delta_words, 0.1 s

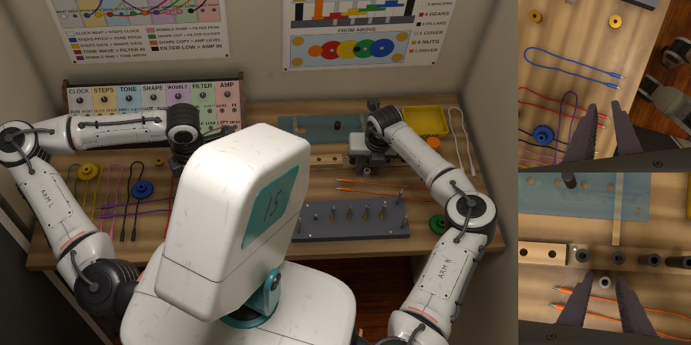R 248 1152 804, 1 98 20, 100 0 -5, 36. L -165 1030 650, 0 100 0, 46 0 -89, 23. Base. Camera 1178, -2 82 57, 100 3 0

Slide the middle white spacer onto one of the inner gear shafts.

R down 6 away 1 tipaway 0 B500500500
